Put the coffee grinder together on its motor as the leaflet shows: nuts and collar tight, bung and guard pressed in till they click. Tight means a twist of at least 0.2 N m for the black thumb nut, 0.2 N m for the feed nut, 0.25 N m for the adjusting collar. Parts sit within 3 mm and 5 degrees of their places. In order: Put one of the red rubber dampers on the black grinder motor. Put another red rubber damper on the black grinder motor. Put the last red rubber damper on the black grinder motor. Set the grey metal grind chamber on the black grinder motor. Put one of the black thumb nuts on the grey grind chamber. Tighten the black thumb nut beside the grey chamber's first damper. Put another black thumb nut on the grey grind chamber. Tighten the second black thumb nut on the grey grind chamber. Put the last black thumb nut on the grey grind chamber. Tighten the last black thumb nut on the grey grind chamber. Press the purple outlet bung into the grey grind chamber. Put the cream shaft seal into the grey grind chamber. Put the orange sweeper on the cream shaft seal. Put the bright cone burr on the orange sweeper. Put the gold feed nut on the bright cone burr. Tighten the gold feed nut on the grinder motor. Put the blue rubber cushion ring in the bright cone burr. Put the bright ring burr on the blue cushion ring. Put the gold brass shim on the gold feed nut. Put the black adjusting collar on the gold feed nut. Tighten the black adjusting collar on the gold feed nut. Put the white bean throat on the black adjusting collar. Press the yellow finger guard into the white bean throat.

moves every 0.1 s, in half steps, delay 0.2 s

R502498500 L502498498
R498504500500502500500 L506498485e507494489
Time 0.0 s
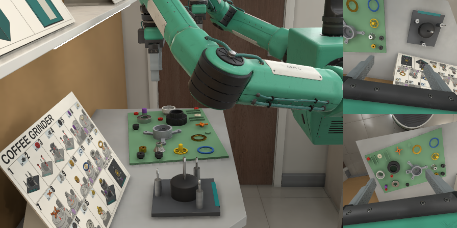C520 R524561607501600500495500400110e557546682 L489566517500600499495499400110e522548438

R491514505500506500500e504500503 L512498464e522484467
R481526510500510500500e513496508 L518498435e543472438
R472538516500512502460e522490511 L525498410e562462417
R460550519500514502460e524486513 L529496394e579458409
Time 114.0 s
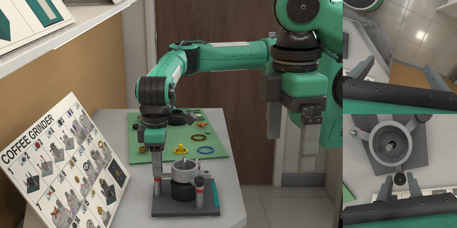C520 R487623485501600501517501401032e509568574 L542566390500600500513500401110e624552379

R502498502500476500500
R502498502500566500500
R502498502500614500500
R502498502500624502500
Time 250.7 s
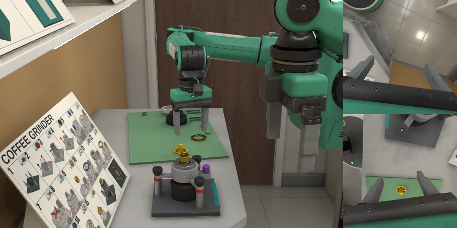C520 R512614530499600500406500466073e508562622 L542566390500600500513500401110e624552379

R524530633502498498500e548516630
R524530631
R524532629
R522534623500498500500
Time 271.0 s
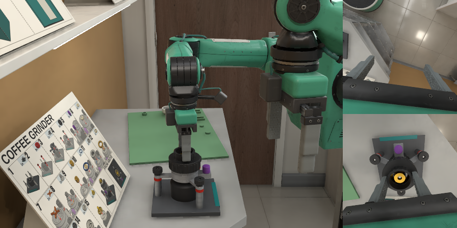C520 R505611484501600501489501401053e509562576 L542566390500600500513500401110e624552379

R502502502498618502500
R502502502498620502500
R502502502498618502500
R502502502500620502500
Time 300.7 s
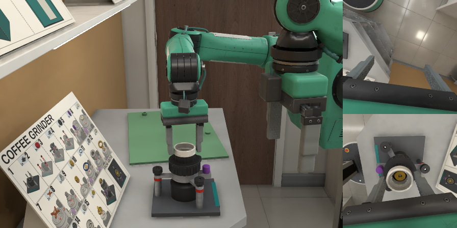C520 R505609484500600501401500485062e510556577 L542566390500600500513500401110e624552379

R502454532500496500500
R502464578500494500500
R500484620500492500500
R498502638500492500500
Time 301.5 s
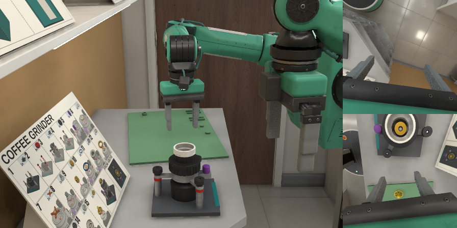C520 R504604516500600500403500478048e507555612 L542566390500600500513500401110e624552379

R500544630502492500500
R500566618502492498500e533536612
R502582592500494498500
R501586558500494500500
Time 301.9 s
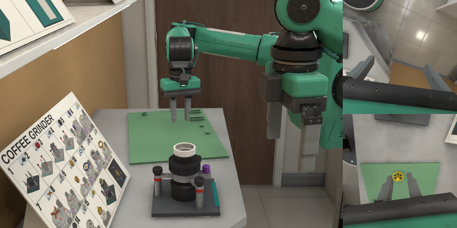C520 R504611543500600500404500472030e513561638 L542566390500600500513500401110e624552379

R502576532502494500500
R501556514502494500500
R502532506
R502512502
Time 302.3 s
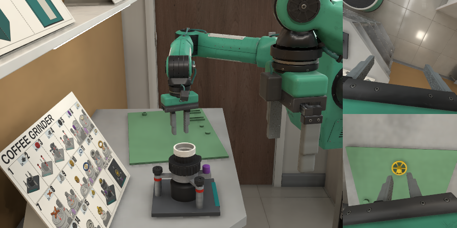C520 R504628554501600501405501468030e515569645 L542566390500600500513500401110e624552379

hold
hold
hold
R502510502
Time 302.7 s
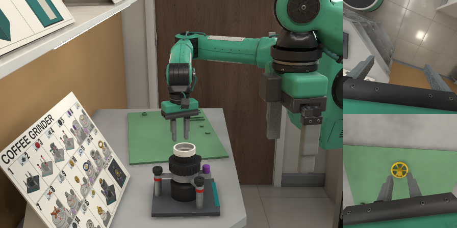C520 R504631554500600501406501467030e516570646 L542566390500600500513500401110e624552379

R502522502
R502528502
R502526502
R502522502
R502516502e500502498
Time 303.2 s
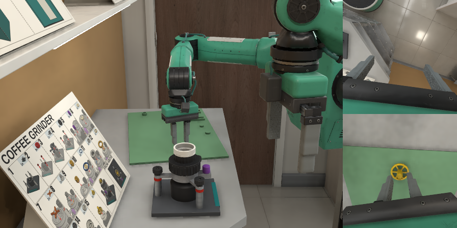C520 R504635554501600501406501467030e515573645 L542566390500600500513500401110e624552379

hold
hold
hold
hold
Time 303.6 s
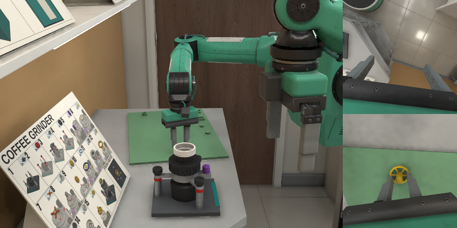C520 R504638554501600501406501467030e515573645 L542566390500600500513500401110e625552379

R502498502498498500470
hold
R502498502500500500500
hold
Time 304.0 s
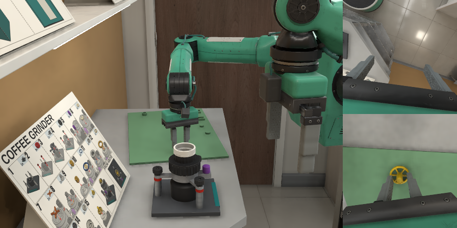C520 R504638554501600500406501466030e516573646 L542566390500600500513500401110e625552379

hold
hold
R502496502
R502480502
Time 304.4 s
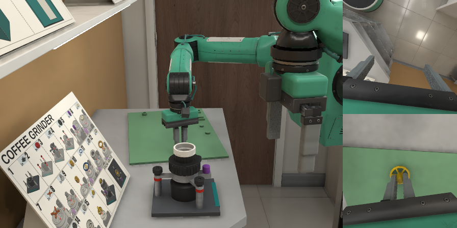C520 R504638554501600500406501467012e515573645 L542566390500600500513500401110e625552379

R502456500
R502424494
R503400484
R502390464
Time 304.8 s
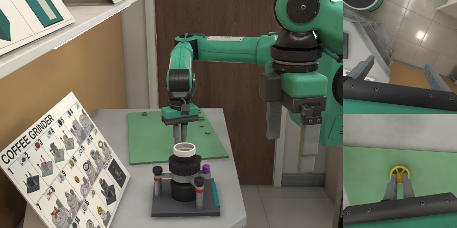C520 R504632554501600500406501467012e515569645 L542566390500600500513500401110e625552379

R503394444
R502408422e476444421
R503426404
R503450390
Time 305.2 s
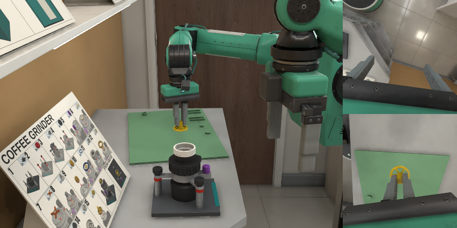C520 R504610545501600500406501467012e512558634 L542566390500600500513500401110e625552379

R504466382
R504480378
R502490378
R502494378
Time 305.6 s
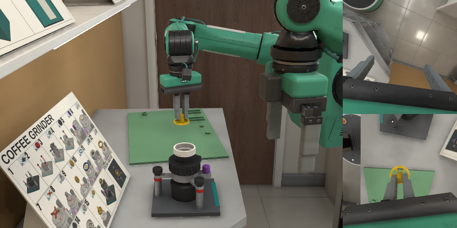C520 R504601521501600501406501467012e507552610 L542566390500600500513500401110e625552379

R503494384
R503496400
R502498420
R501502446
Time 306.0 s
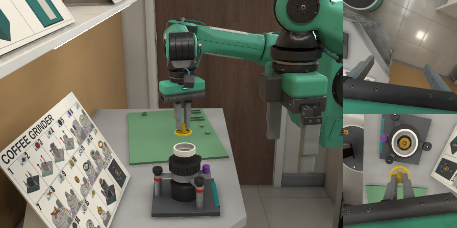C520 R505599496501600501406501467012e508551585 L542566390500600500513500401110e625552379

R502502466
R501502486
hold
hold
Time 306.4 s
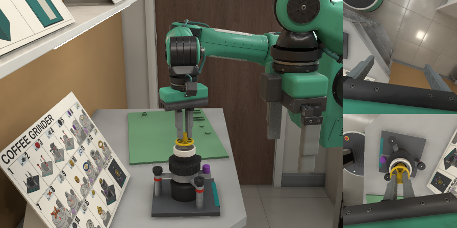C520 R505600485501600501406501467012e510552577 L542566390500600500513500401110e625552379

hold
R502500502
R502502500
R502504500
R502506502
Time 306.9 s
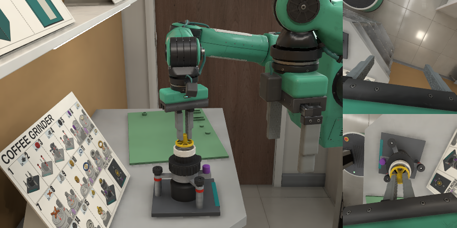C520 R505600485500600500406501467012e510552577 L542566390500600500513500401110e625552379

R502508502
R502510504
R502508502
R502508502
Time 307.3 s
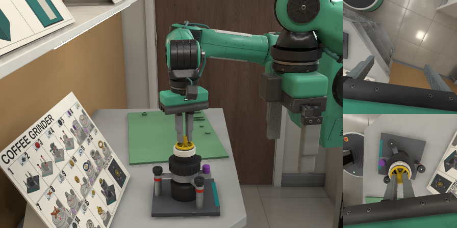C520 R505602484500600500406501467012e510553577 L542566390500600500513500401110e625552379

R502508502
R502510504
R502508504
R502508502
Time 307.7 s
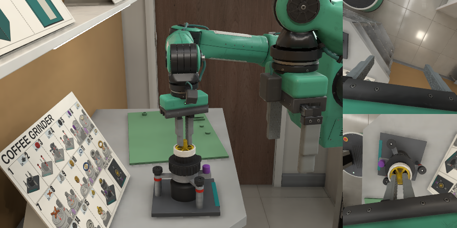C520 R505604484500600500406500467012e510554577 L542566390500600500513500401110e625552379

R502508502
hold
hold
R502500502
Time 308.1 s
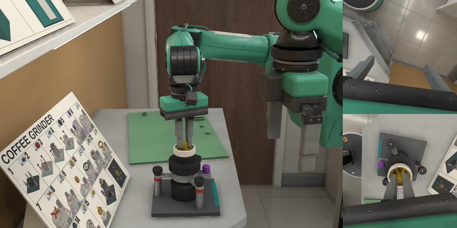C520 R505605484500600500406500467012e510555577 L542566390500600500513500401110e625552379

R502494502
R502492502
hold
hold
hold
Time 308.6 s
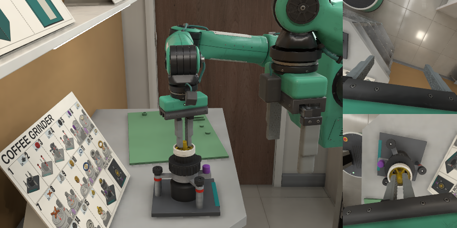C520 R504604484500600500406501467012e510554577 L541566390500600500513500401110e625552379

hold
R502502502
R502504502
hold
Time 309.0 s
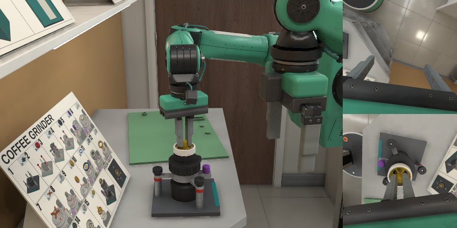C520 R504604484500600500406501467012e510554577 L542566390500600500513500401110e625552379

R502500504500500500515
R502498504500500500508
R502498502
hold
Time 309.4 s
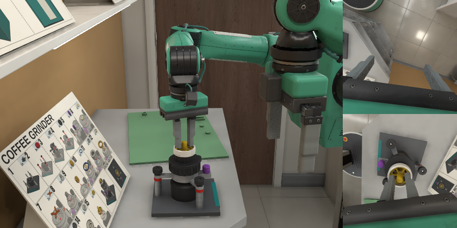C520 R504605484500600501406501467024e510555577 L542566390500600500513500401110e625552379

R504496502
R502478504
R504462510
R512466545
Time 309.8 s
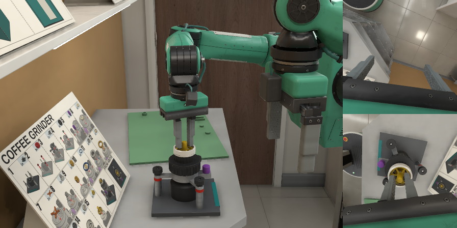C520 R505604484501600501406501467020e510554577 L542566390500600500513500401110e625552379

R520480581
R523490605
R525494609
R527496609500500500500
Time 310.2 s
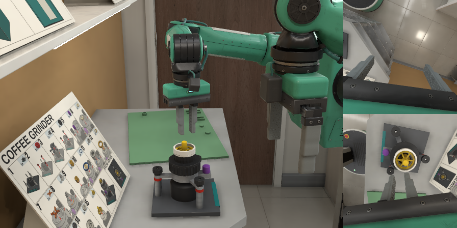C520 R508599498500600500406500467020e508551590 L542566390500600500513500401110e625552379

R527496605500500500540
R523496597502500500540
R520498585502500500540
R515498563502500500524
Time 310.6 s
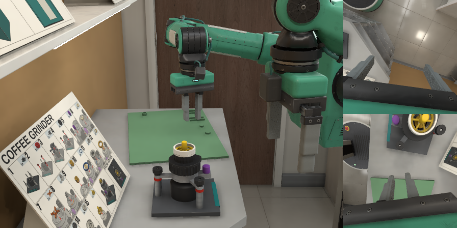C520 R513598519500600500406500467045e508551611 L542566390500600500513500401110e625552379

R512498543
R507498520500500498500
hold
hold
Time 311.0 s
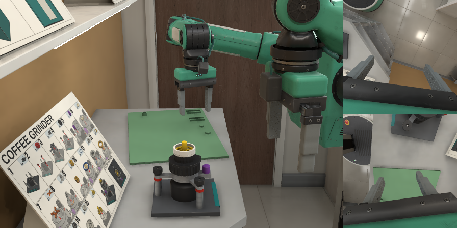C520 R515598528500600500406500467069e509552620 L542566390500600500513500401110e625552379

hold
hold
hold
hold
